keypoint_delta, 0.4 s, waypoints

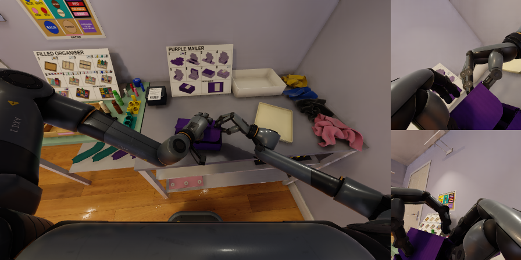R 97 455 372, -89 44 11, -30 -74 60, 1, tips 16 30 123, 23 46 123, 6 48 124, -12 46 120. L 41 453 348, 26 85 47, -40 53 -74, 58, tips 17 -9 124, 27 -84 125, 6 -83 124, -16 -84 121. Base. Head 0 53. Camera 589, 0 79 61, 100 0 0

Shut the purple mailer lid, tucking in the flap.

R499500500499498500501505495t506537483i499484491m500482488r500496498 L503500513501494507491512487t501495499i500500500m500500500r500500500 B500500501
